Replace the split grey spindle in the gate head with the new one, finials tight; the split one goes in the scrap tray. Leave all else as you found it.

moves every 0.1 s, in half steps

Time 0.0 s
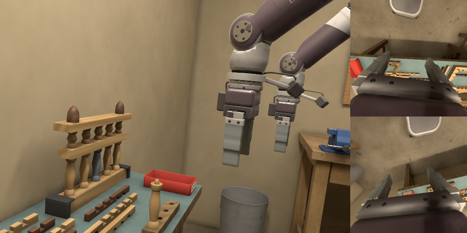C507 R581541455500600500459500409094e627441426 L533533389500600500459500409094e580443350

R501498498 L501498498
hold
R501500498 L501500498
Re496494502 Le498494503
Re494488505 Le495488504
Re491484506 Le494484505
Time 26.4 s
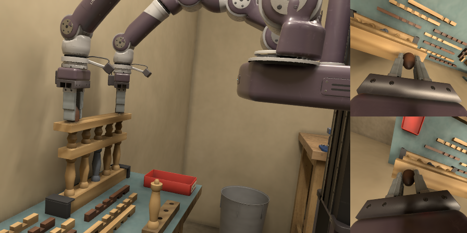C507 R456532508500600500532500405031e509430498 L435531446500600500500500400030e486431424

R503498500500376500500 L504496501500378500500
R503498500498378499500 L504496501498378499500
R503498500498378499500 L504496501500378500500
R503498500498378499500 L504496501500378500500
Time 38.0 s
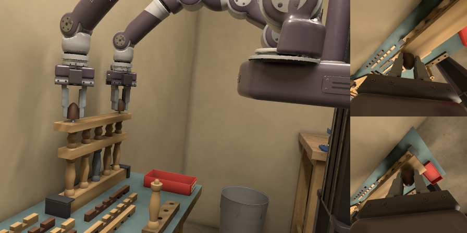C507 R456530508500600499576500564030e509430498 L435529446500600501593500536030e486431423

R504488498500544500500 L504486501500544500500
R502486494502572501500 L505484506502572501500
R498488486502590501500 L507488515502592501500
R495490479500602500500 L511492523500604500500
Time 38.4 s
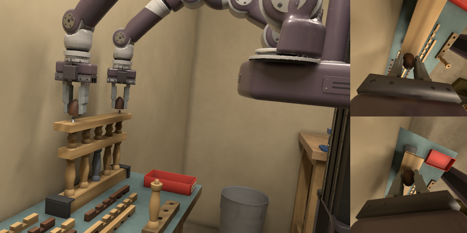C507 R455528506500600500599500513030e510428497 L436526448500600501598500479030e487429424

R495494476500604500500 L511496528500606500500
R495498476500602500500 L510498530500606500500
R493500475500604500500 L511498528503606500500
R495498476500604500500 L513500527503606500500
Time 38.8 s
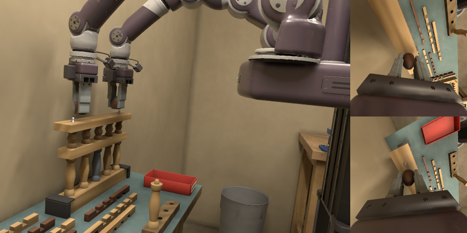C507 R454528502500600500581500441030e509429495 L438526455500600501555501417030e489430428

R496498475500604500500 L511502525500604500500
R496500475500604500500 L509510519500600500500
R497502478500604500500 L506520509502592501500
R496512485500600500500 L503522502502574501500
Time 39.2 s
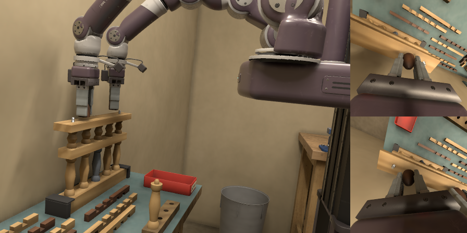C507 R452528497501600500519500402030e508430492 L439530458500600501489501401030e489432430

R499520492499592502500 L503518500500554500500
R501522496499574502500 L501508498500530500500
R503516500500552500500
R503508500502528501500
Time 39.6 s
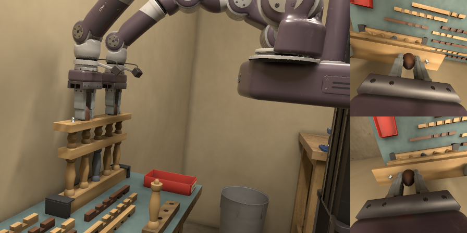C507 R452532496500600499472499404030e507433492 L439531458500600501471501404030e488434430

hold
hold
hold
R503500500500500500520 L503500500500500500520
hold
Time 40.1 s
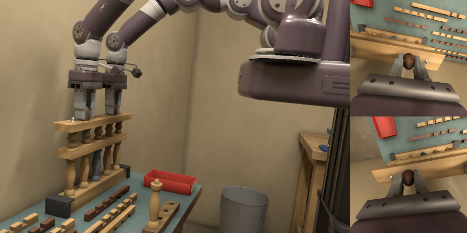C507 R452532496500600500470500405030e507433492 L439531458500600500471501404032e488434430

hold
R501498498500500500500
R511496495 L510494497
R524492491 L523492492500502500500
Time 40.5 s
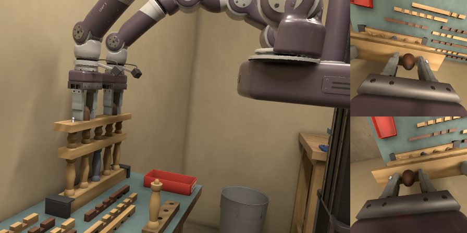C507 R452533496500600500470500405050e507433491 L439531458500600500471501404050e489433430

R542490484501494508500 L537488487500514503500
R556488474502486521500 L549486484501532506500
R557504463505476541500 L551482485503554510500
R544528450508466560500 L544484488505578514500
